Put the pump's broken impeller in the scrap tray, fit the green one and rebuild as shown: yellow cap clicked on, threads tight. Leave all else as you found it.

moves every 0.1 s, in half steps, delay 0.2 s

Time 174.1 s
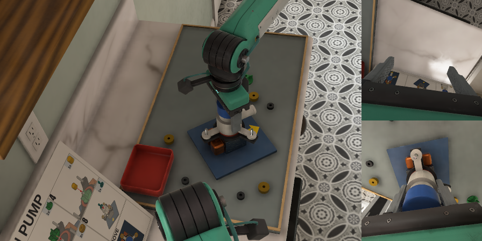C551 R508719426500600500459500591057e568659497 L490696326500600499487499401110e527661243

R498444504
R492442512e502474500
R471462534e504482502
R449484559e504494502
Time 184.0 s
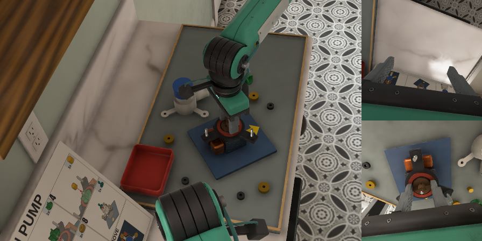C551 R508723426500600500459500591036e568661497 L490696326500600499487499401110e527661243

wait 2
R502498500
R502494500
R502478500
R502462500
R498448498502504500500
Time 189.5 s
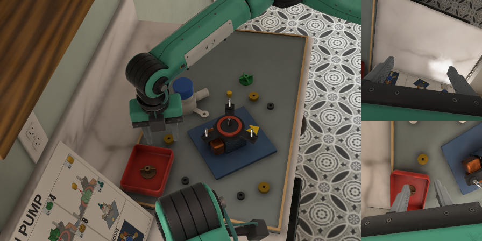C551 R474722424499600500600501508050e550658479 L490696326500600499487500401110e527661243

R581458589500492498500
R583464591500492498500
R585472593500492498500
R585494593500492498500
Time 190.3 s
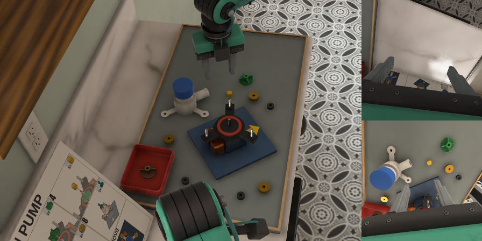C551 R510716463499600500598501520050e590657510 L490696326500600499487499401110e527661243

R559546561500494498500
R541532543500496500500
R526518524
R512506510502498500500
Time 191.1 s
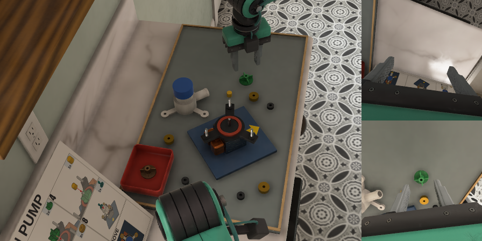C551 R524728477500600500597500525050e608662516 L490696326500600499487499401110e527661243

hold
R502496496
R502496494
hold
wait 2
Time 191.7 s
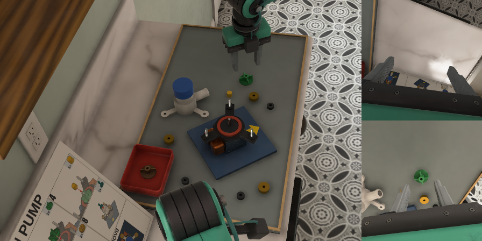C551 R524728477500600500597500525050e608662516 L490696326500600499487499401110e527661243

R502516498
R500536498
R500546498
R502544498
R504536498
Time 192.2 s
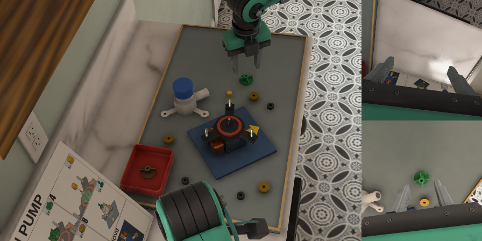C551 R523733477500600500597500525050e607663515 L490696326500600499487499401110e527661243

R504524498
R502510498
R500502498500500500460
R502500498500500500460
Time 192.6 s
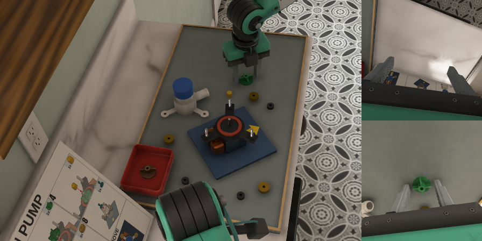C551 R524740477500600500597500525050e606665515 L490696326500600499487499401110e527661243

R502498498500500500460
R502498500500500502490
R502498500500500500490
R502498498500500500490
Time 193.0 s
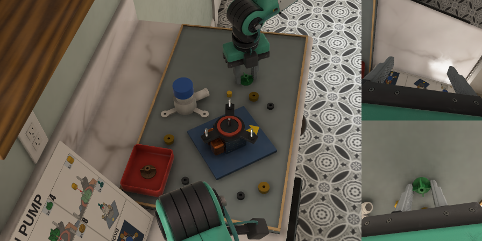C551 R524740477500600500597500525036e606665515 L490696326500600499487499401110e527661243

hold
hold
hold
R502476496
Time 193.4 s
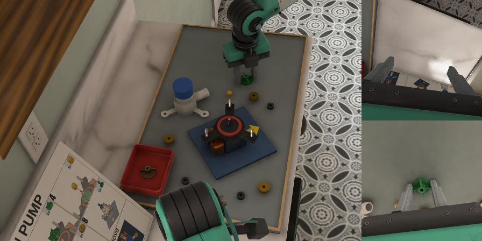C551 R524740477500600500597500525036e606665515 L490696326500600499487499401110e527661243

R500452488e492484500
R491430462e476478492
R485418434e456478487
R481412418e440476479
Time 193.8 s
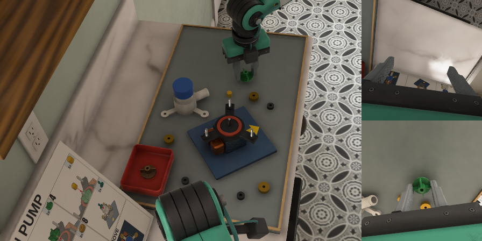C551 R522730471500600500597500525036e605662515 L491696326500600499487499401110e527661243

R479416412e434472475
R477430404e426474469
R476448396e417474461
R474472388
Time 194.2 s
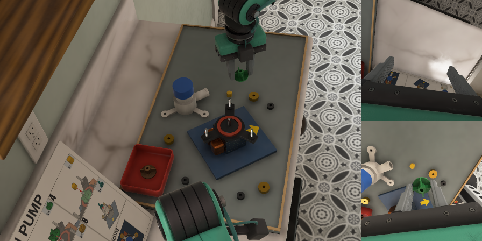C551 R517715455500600500597500525036e592657511 L490696326500600499487499401110e527661243

R472490386
R476500400
R481504422
R491510454
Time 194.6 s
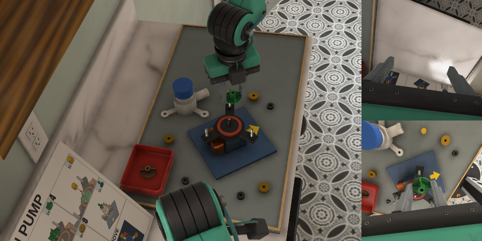C551 R510711432500600500597500525036e573654500 L490696326500600499487499401110e527661243

R500516480
R502512496
R502504500
hold
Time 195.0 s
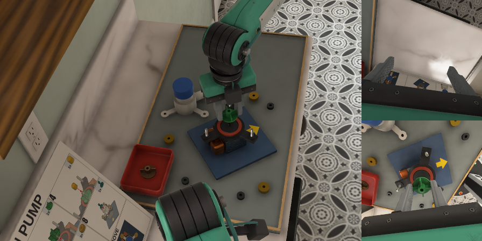C551 R509714426500600500597500525036e568655497 L490696326500600499487499401110e527661243

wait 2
R502502500
R502504500
R502506500
R502506500
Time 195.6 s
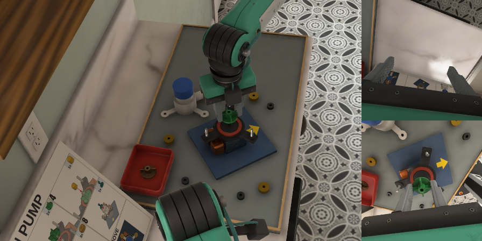C551 R509715426500600500597500525036e568655497 L490696326500600499487499401110e527661243

R502506498500496500500
R502504498500492500500
R502502500500492500500
R502504500500492500500
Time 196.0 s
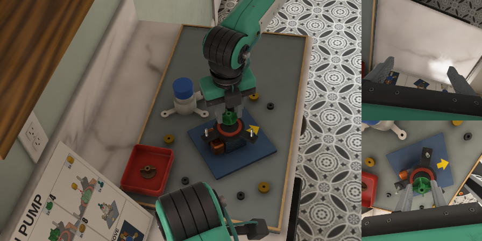C551 R508716425500600500596500527036e568656497 L490696326500600499487499401110e527661243

R502506500500492500500e496498496
R502508500500492500500
R502506500500494500500
R502506498
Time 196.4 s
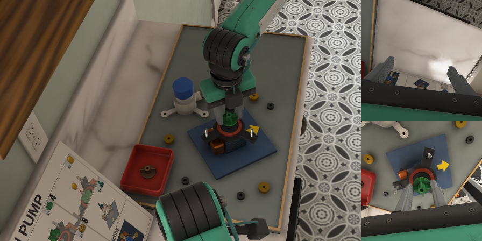C551 R509718426500600500595500533036e568656497 L490696326500600499487499401110e527661243

R502506498
R502508500
R502508500
R502508500
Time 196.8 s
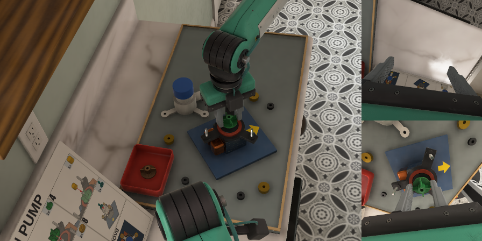C551 R509719426500600500594500535036e568657497 L490696326500600499487499401110e527661243

R502508498
R502508498
R502508500
R502508500500500500510
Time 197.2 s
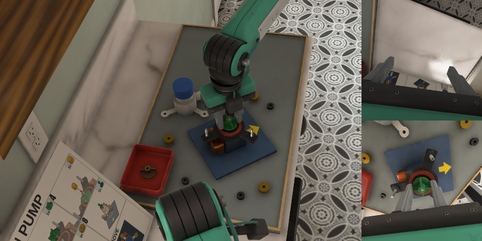C551 R509722426500600500594500535036e568658497 L490696326500600499487499401110e527661243

hold
R502500498
hold
hold
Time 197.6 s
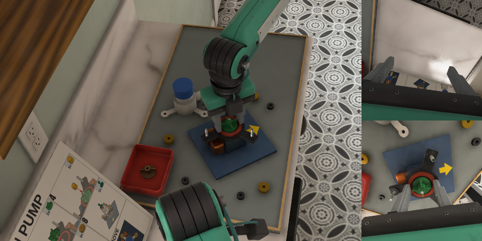C551 R508723425500600500594500535046e568658497 L490696326500600499487499401110e527661243

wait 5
R504498502
hold
hold
hold
R502480498
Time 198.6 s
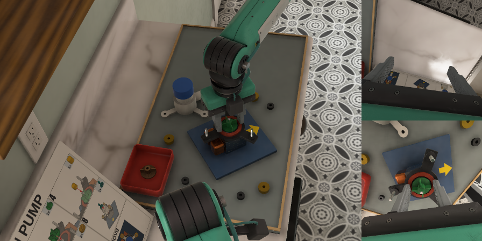C551 R509723426500600500594500535046e568658497 L490696326500600499487499401110e527661243

R502460500
R502446504
R502444512500498502478
R503460542500494500500
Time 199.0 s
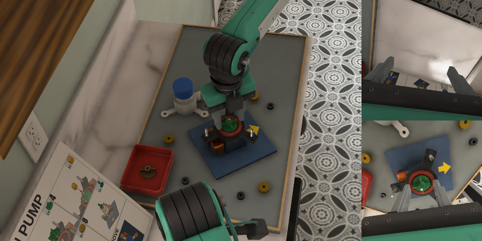C551 R509718426500600500594500535046e569656497 L490696326500600499487499401110e527661243

R505484576500492500500e544494531
R508496602500490500500
R508502614500486500500
R508524606500486500500
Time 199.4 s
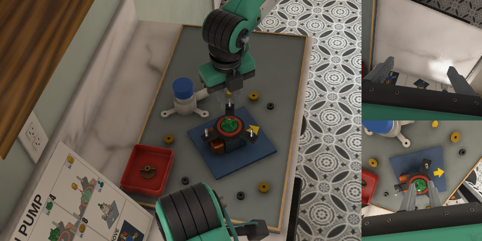C551 R509711437500600500592500539024e579654504 L490696326500600499487500401110e527661243

R505548590500486500500
R503566566502486500500
R503570542502490500500
R504552524502494500500
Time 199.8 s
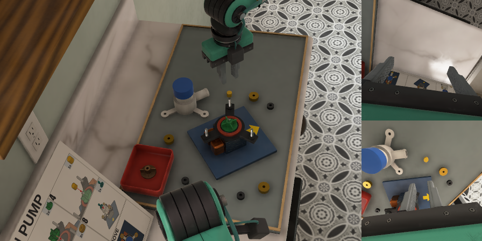C551 R511718459500600499588500548024e590659510 L490696326500600499487499401110e527661243

R504530512500496502500e504504502
R504514504
R502502500
hold
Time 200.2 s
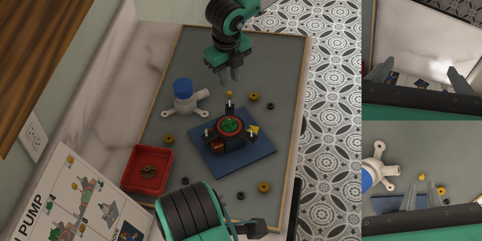C551 R511729464500600500585500552024e592661511 L490696326500600499487499401110e527661243

hold
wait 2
R502496496
hold
hold
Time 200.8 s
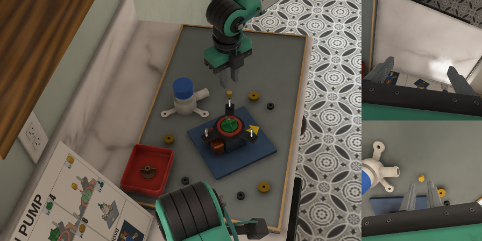C551 R511729464500600500585500552024e592661511 L490696326500600499487499401110e527661243

hold
R500514500
R500532500
R502542498
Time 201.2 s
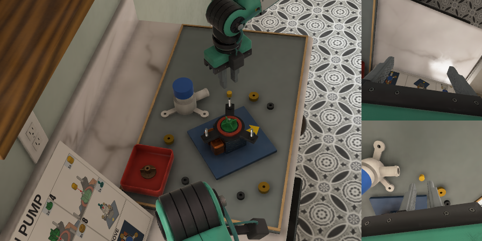C551 R511730464500600500585500552024e591662511 L490696326500600499487499401110e527661243

R504542498
R502532498
R502520500
R502508498
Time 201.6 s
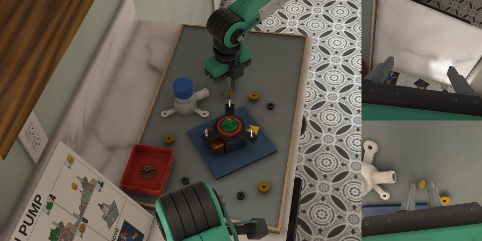C551 R511739464500600500585500552024e590665510 L490696326500600499487499401110e527661243

R502502498500500500476
hold
hold
hold
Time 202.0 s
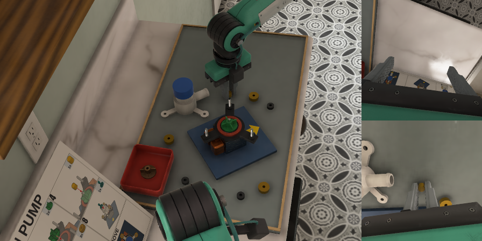C551 R511741464500600500585500552013e590665510 L490696326500600499487499401110e527661243

R502478498
R502456496
R502432486
R502416474502498500500
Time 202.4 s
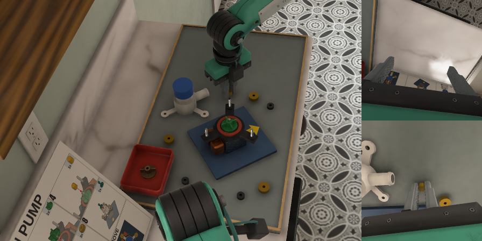C551 R511736464500600500585500552013e591664510 L490696326500600499487499401110e527661243

R499406458e474466486
R499410442e464464481
R499428424500498500500e452470473
R499450408e443476467
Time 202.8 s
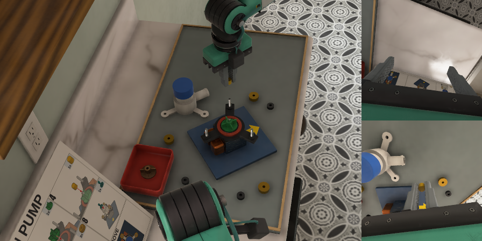C551 R511718456500600500585500553013e587657509 L490696326500600499487499401110e527661243

R498474398
R498492398
R499502414
R499506436498498500500
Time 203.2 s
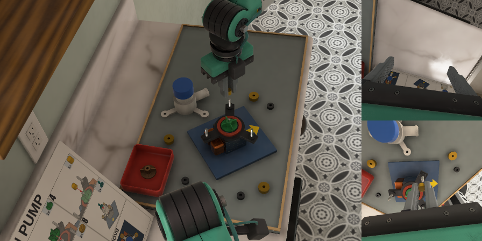C551 R509711433500600501584500554013e574654501 L490696326500600499487499401110e527661243

R501512462
R502516484
R502512496
hold
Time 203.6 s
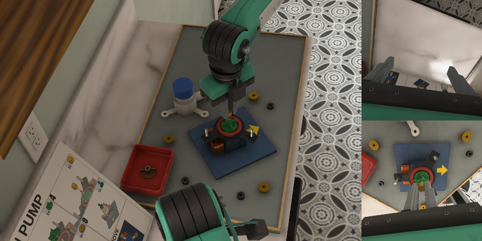C551 R508714425500600500584500555013e568655497 L490696326500600499487499401110e527661243

hold
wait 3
R504500502
hold
hold
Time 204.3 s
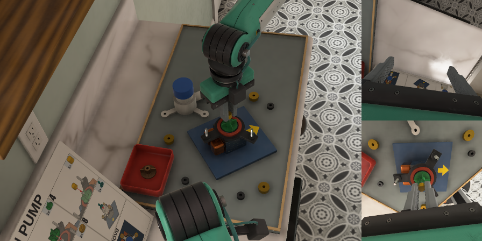C551 R508715425500600500584500555013e568655497 L490696326500600499487499401110e527661243

hold
hold
R502502498
R502506500
R502506500
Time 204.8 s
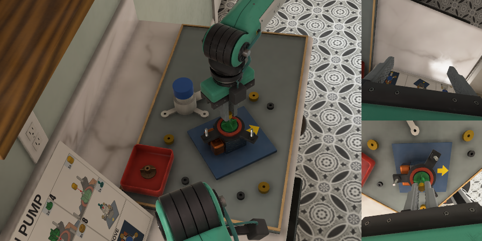C551 R509715426500600500584500555013e568655497 L490696326500600499487499401110e527661243

R502504500500498500500
R502504500500494500500
R502504500500492500500
R502504500500492500500
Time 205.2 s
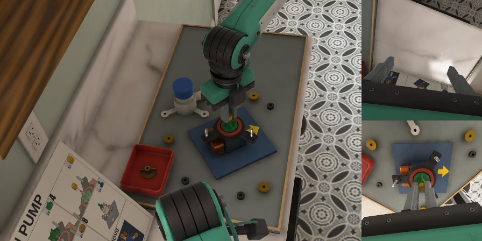C551 R509717426500600500582500557013e568656497 L490696326500600499487499401110e527661243

R502504498500492500500
R502504500500492500500
R502504500500492500500
R502504500
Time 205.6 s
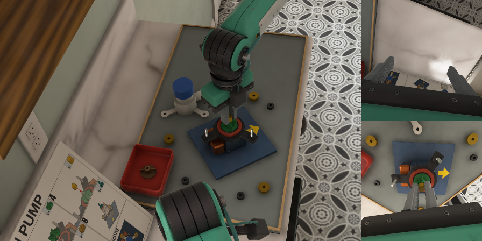C551 R508718426500600500579500562013e568657497 L490696326500600499487499401110e527661243

R502504500
R502504500
R502506500
R502508500
R502510500
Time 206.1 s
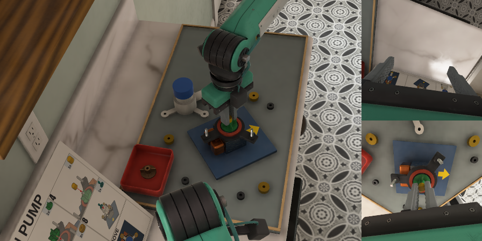C551 R508718426500600500578500563013e568657497 L490696326500600499487499401110e527661243

R502512500
R502512500
R502514500
R500500500
R502500500
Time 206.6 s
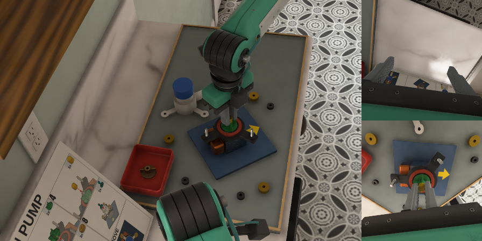C551 R509719426500600500578500563013e568657497 L491696326500600499487499401110e527661243

hold
hold
hold
hold
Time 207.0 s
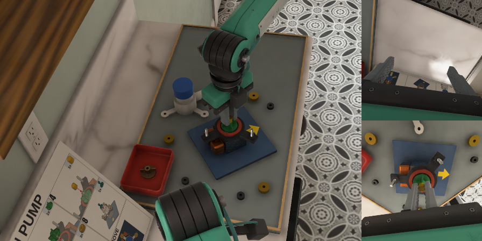C551 R509719426500600500578500563013e568657497 L490696326500600499487499401110e527661243

R502500500500500500511
hold
hold
hold
hold
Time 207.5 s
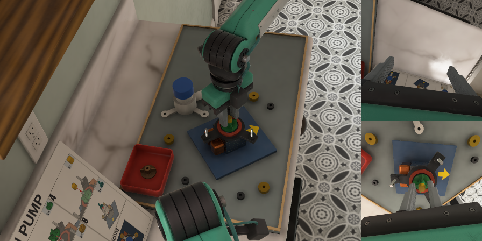C551 R508719426500600500578500563024e568657497 L490696326500600499487499401110e527661243

hold
R502478500
R498460502500496500500
R486462516500480500500
R471474534500458500540
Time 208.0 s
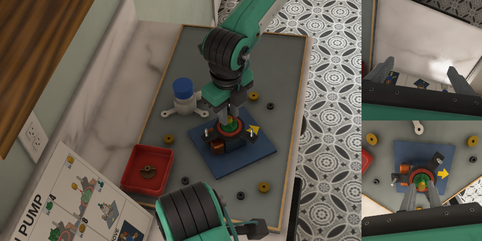C551 R508715426500600500577500564024e568656497 L490696326500600499487499401110e527661243

R451486559500430500540
R435496575500410502540
R429502583500400502500e498502498
R429504581500400502500
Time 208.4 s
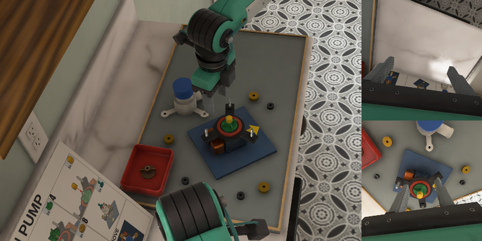C551 R498711438500600500539500592070e570656498 L490696326500600499487499401110e527661243

R437506571500410502500
R449510561500424502500
R465508543502446502500
R478506526502468502500
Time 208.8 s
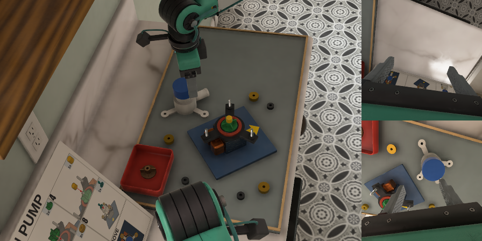C551 R484714456500600499469501595070e568657497 L490696326500600499487499401110e527661243

R492500510500484502500
R500498502
hold
R502498498
